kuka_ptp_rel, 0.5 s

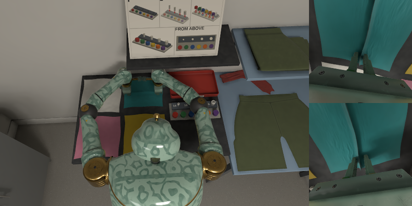R joints 97 6 -82 54 110 -107 -8, 658 -49 14, 5 0 -100, 100 -1 5, 22. L joints 97 20 -83 64 112 -105 -13, 660 141 14, 4 -1 -100, -100 0 -4, 16. Torso joints 172. Base. Camera -40 17 1197, 46 -3 -89, -6 -100 0

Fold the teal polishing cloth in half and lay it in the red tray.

R: PTP_REL {A1 0.12, A2 -1.45, A3 0.47, A4 -3.54, A5 -0.31, A6 0.18, A7 -2.23}
R: GRIP(27.6)
L: PTP_REL {A1 0.05, A2 -1.22, A3 0.07, A4 -2.34, A5 -0.26, A6 -0.13, A7 -1.00}
L: GRIP(21.0)
